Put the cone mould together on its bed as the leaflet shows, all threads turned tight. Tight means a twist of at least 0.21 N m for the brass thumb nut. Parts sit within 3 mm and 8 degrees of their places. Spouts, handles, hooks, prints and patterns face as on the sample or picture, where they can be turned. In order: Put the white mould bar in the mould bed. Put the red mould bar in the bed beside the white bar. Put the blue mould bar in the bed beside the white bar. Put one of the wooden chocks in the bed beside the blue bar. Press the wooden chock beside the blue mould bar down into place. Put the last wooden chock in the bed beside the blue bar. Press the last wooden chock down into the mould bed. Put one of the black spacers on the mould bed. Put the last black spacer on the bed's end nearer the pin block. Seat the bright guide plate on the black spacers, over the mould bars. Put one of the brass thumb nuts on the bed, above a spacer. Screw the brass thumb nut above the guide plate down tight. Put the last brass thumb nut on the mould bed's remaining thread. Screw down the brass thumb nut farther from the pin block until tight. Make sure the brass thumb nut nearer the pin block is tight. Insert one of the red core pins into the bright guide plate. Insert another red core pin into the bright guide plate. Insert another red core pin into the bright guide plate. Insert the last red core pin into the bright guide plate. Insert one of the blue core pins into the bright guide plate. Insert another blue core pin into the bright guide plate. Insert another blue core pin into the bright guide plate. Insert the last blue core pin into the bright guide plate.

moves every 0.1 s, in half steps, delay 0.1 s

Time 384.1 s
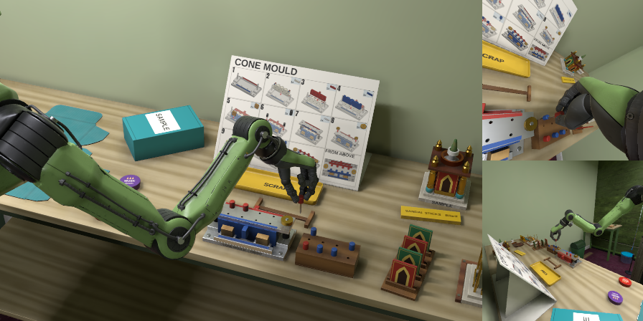C535 R530760579517596476583499556008t515536625i524558625m507560625r490541561e460746526

R422524537502478504500
R435524528502482504500
R454520520501486502500
R467516515501490502500m500499500
R481510508
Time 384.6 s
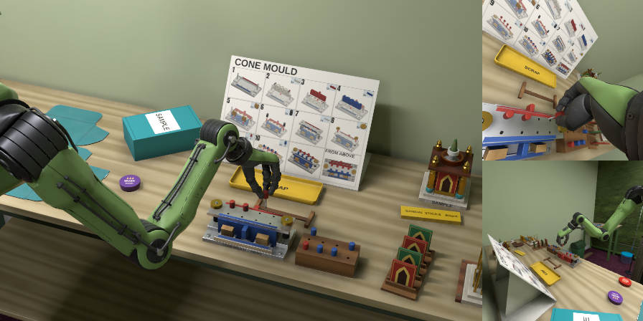C535 R511765587520596482571498570007t515536624i524558625m506559624r490541560e448754528

hold
hold
hold
R500502500504506503500
R499508498508510502500
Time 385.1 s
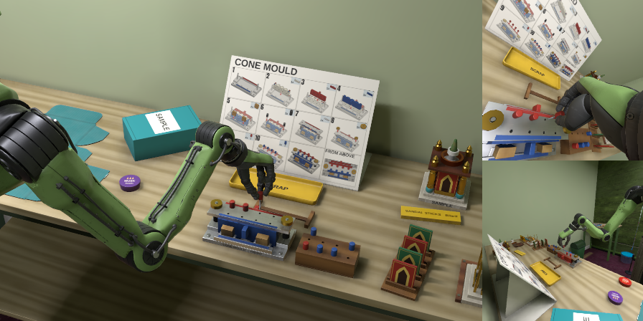C535 R509766588520596482570499572007t515536624i524558625m506559625r490541560e446755528

R499512498507508501500
R499512498505506502500
R500512500
R500512500502500499500
R500508500
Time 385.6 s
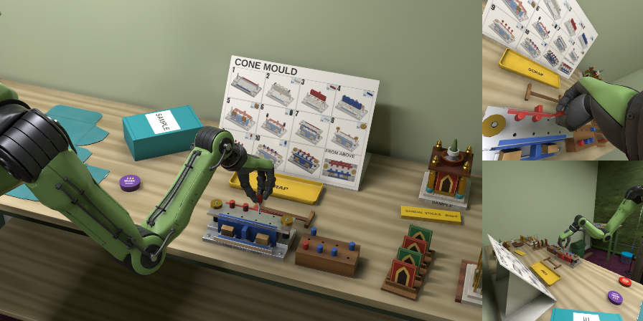C535 R509769588517598486574496567007t515536624i524558625m506559625r490541560e445756526

hold
hold
R500516500
R500532500500498500500
R498534501
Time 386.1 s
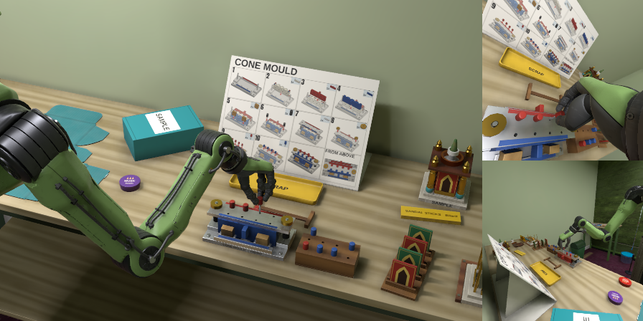C535 R509771588518598487574495567007t515536624i524558625m506559625r490541560e444757525

R498528501500498500500
R498516501
hold
R500500500
hold
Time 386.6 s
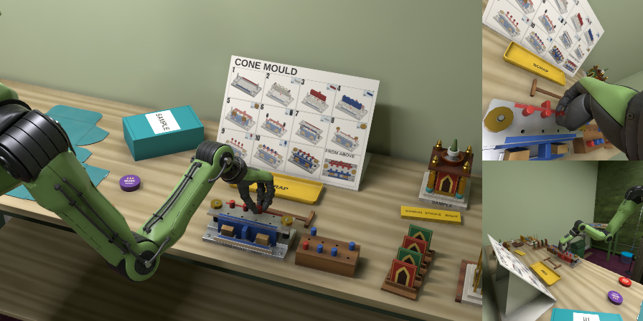C535 R509777588518598487573496568007t515536624i524558625m506559625r490541560e442758524

Rt500503499
Rt500501500i500499500m500499500
Rt500499500i500501500m500501500
Rt500498500i500502500m500502500
Rt500497500i500504500m500504500
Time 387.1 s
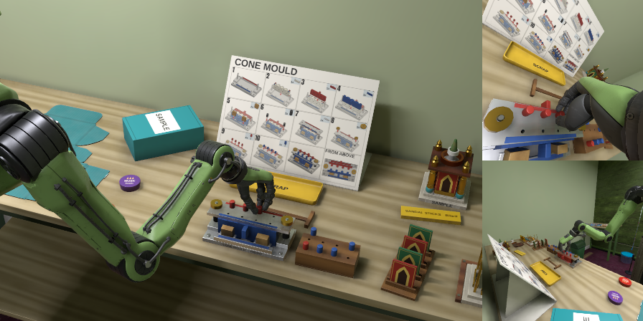C535 R509777588518598487573496568008t515536624i524558626m506559625r490541560e442758524

Rt500497500
Rt500497500i500503500m500502500r500500502
Rr500499504
Rt500498500r500499504
Rr500499503
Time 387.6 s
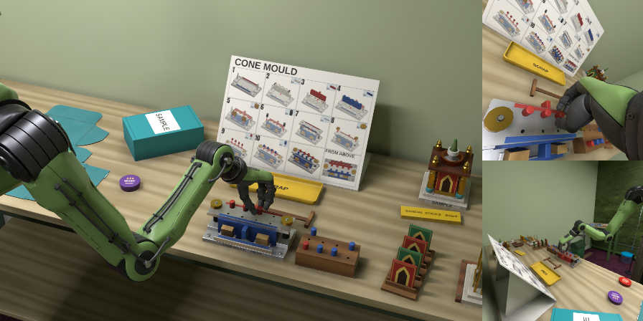C535 R509777588518598487573496568016t514532624i524563625m506563625r490541562e442758524

Rr500500502
hold
hold
R500478500t501499500i500501500m501501500
R503456496500504500500
R524458481500514500500i500501500m500501500
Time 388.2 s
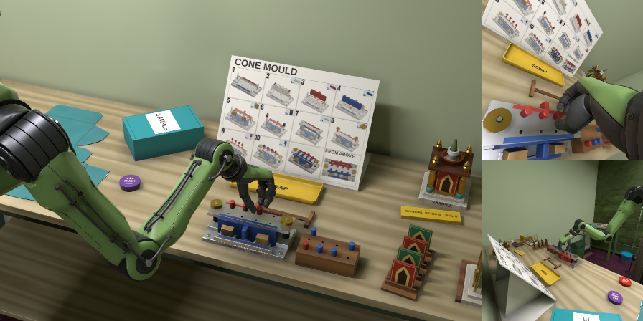C535 R509774588518597487573495568019t515530624i524563625m506564625r490540566e442758524

R546472464501524502500
R561486449499532503500
R567494444501536502500
R567508439502536504500
R564518441500536504500
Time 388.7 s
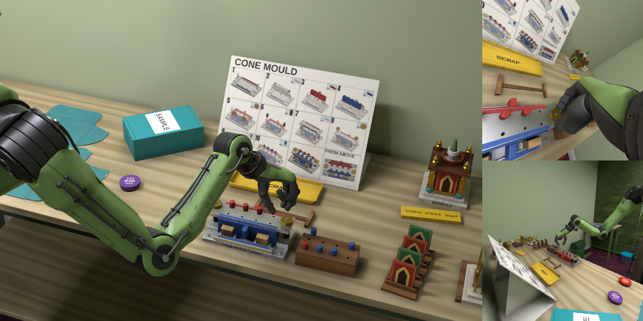C535 R523769577512598484588497547020t515530624i524564625m506564625r490540566e453752521

R555524446500530504500
R545524453501526502500
R535520463501520502500
R523514474501514502500
R511506487
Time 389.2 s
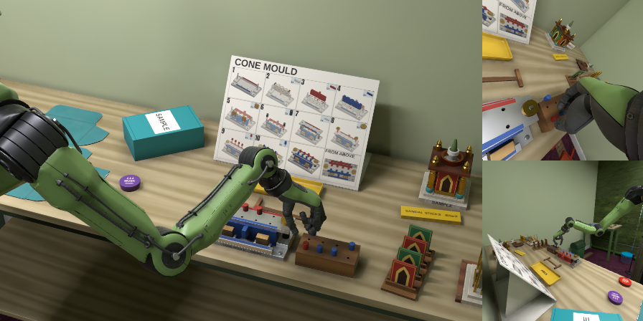C535 R535775564504598482597500523020t515530624i524564625m506564625r490540566e459747516

hold
hold
R499500498500500500500
R499504498
R501516497
R501530497
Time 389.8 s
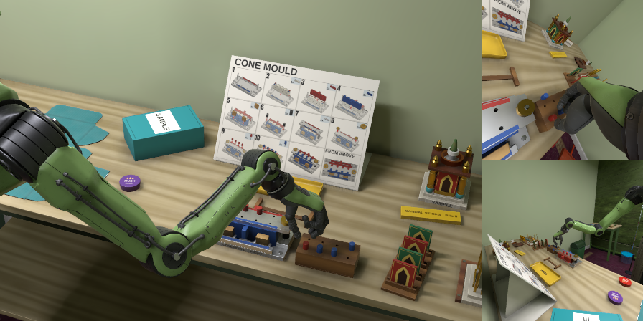C535 R536776563504598482598500521020t515530624i524564625m506564625r490540566e460747515

R499534498
R500530500502498499500
R500518500
hold
hold
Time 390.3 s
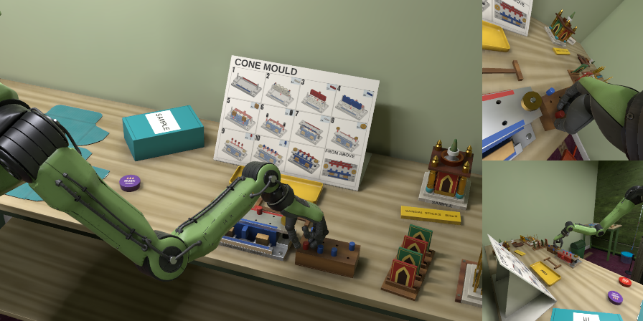C535 R536783563504599483597500523020t515530624i524564625m506564625r490540566e458749514

hold
hold
Rt500503500i500496500m500496500
Rt500504500i500495500m500495500
Rt500504500i500495500
Rt500504500i500494500m500495500
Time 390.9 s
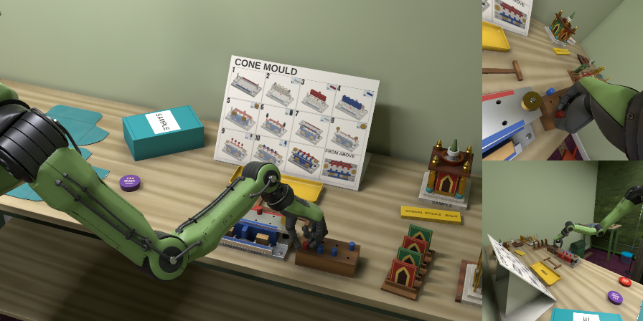C535 R536783563504599483597499523015t515532624i524561626m506561625r490540566e458749514

Rt500503500i500494500m500495500
Rt500504500i500494500m500495500
Rt500502499i499498499m500499499
Rt500504499r500500498
Rr500500497
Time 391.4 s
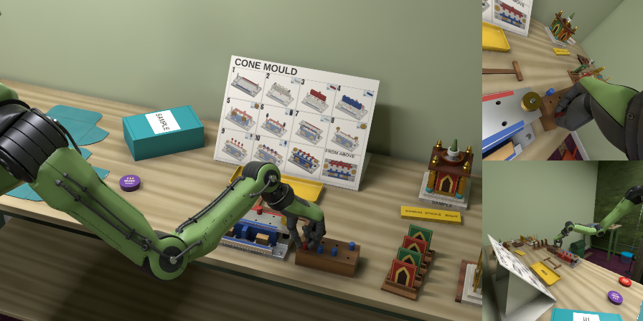C535 R536783563505599483597499523007t515534625i524555626m506557626r490540566e458749514

Rm500499499
Ri500497499r500501498
hold
hold
R500482500498502501500
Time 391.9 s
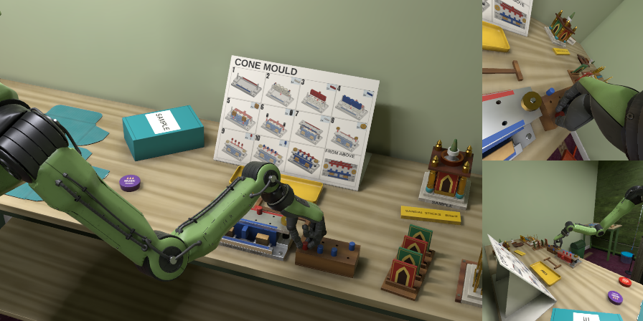C535 R536783563504599483597499523007t515535624i524556626m506558625r490541562e458749514

R500464500498504501500r500500499
R500454500500506500500
R496454502
R490448515500498500500
R479444529500490500500
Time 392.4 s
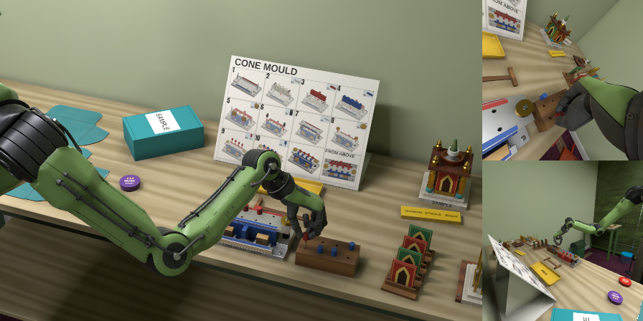C535 R536774563504598483598500519007t515535624i524556625m506558625r490541561e460747515

R467444545499482498500
R457446555501474497500
R451462560501470497500
R450482563501470497500
R457508552500474500500
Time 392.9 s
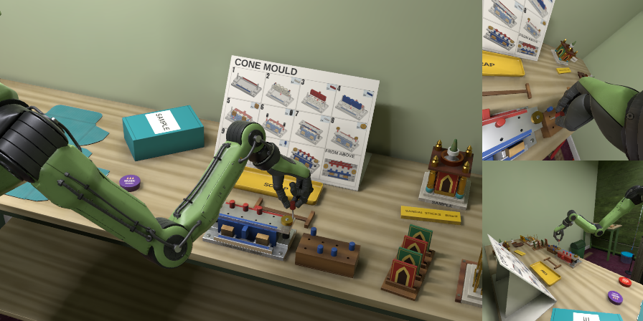C535 R527760575509598484593498537007t515535624i524556625m506558625r490541561e459747522

R465526541500478500500
R473530530500484500500
R482526521500490500500
R490514512501494502500
hold
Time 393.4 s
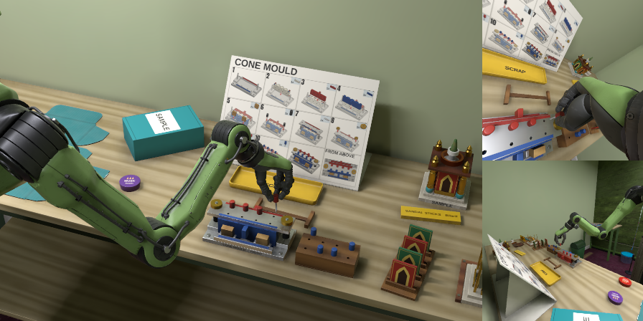C535 R518765585512598486584497554007t515535624i524556625m506558625r490541561e452751527

hold
R500500500
R500502500
R500506500499502503500
R499510498498506505500
R501512497t501504499m500499500
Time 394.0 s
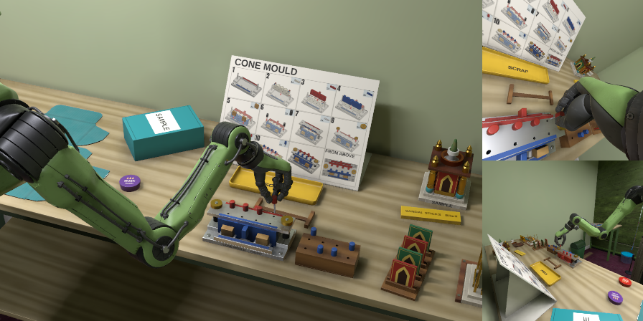C535 R518767585510598486585499553007t515535624i524556625m506558625r490541561e452752527

R499514498501502502500
R500512500
R500510500
hold
hold
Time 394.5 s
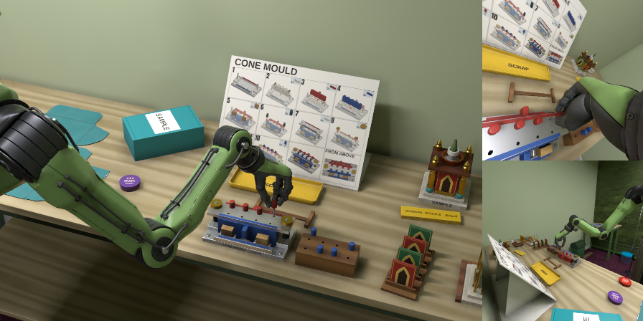C535 R518770585508599486586500552007t515535624i524556625m506558625r490541561e451752527

hold
R500516500500498500500
R500532500
R498536501500498500500
R498528501500498500500
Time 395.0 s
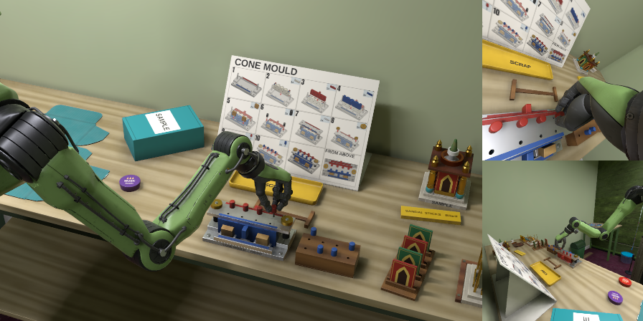C535 R518774585508599486585500553007t515535624i524556625m506558625r490541561e450753526

R500516500
hold
hold
hold
Rt500502500i499499500
Rt500501500i500499500m500499500
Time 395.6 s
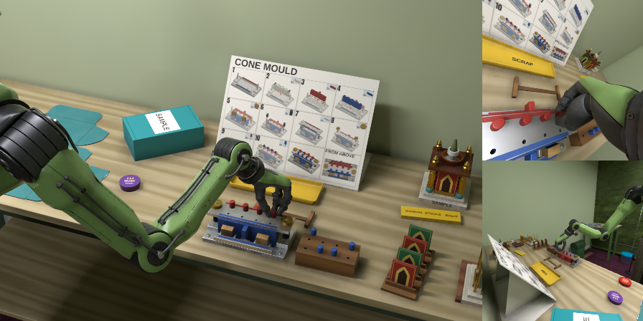C535 R518777585508599486585500553007t515535624i524556625m506558625r490541561e449754525

Rt500498500i500501500m500502500
Rt500497500i500503500m500503500
Rt500496500i500505500m500505500
Ri500506500r500500501
Rr500499503
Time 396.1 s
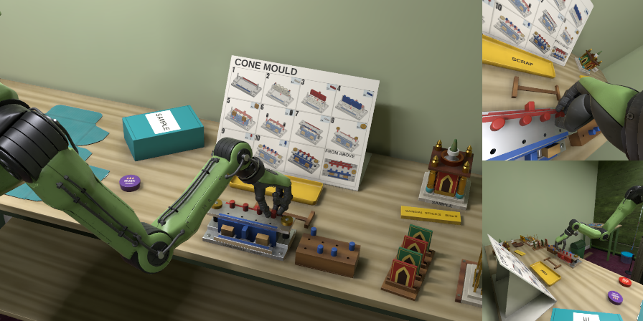C535 R518777585508599486585500553013t515532625i524559626m506561625r490541561e449754525

Rr500499504
hold
Rr500500502
hold
hold
R498478501t500499500i499501500m500501500
